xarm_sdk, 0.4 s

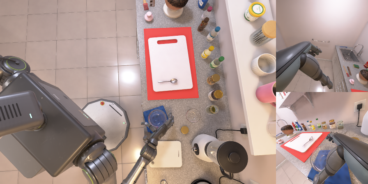R 388 -333 981, 45 66 -61, 86 -51 7, 114, tips 18 -42 126, 25 153 127, 5 154 127, -15 154 123, -36 147 102. L 423 413 1592, 62 -19 -76, -39 -92 -8, 114, tips 18 13 147, 25 -124 148, 5 -124 149, -15 -125 145, -33 -123 122. Camera 276 -262 2133, 14 11 -98, 66 -75 1
right.set_servo_cartesian([387.6, -333.1, 980.8, 173.0, -52.4, 64.7])
right.set_gripper_position(850)
right.move_thumb(17.7, -42.1, 126.2)
right.move_index(24.9, 152.9, 126.7)
right.move_middle(4.8, 153.7, 127.0)
right.move_ring(-15.3, 154.2, 122.8)
right.move_little(-36.2, 146.9, 101.6)
left.set_servo_cartesian([423.4, 413.0, 1592.4, -174.0, -40.0, -26.9])
left.set_gripper_position(850)
left.move_thumb(17.9, 12.6, 147.0)
left.move_index(25.1, -124.1, 148.4)
left.move_middle(4.8, -124.5, 149.1)
left.move_ring(-14.9, -125.1, 144.7)
left.move_little(-33.4, -123.0, 122.4)

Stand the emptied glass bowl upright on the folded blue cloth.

right.set_servo_cartesian([397.3, -352.7, 1033.3, 173.0, -52.4, 64.7])
right.move_thumb(17.9, -42.3, 125.9)
right.move_index(24.9, 152.8, 126.7)
right.move_middle(5.0, 153.6, 127.4)
right.move_ring(-15.2, 154.4, 122.7)
right.move_little(-36.8, 148.8, 99.0)
left.set_servo_cartesian([423.0, 413.1, 1592.5, -174.0, -40.0, -26.8])
